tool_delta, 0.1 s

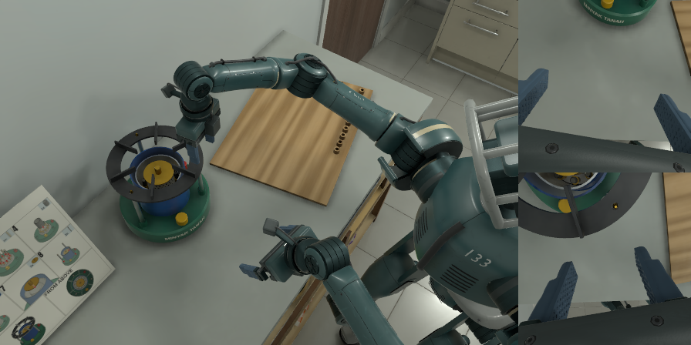R -118 826 668, 0 100 0, 43 0 90, 60. L 28 867 429, -47 76 45, 68 0 73, 110. Base. Camera 1127, 1 81 59, 100 -2 0

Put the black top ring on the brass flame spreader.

done
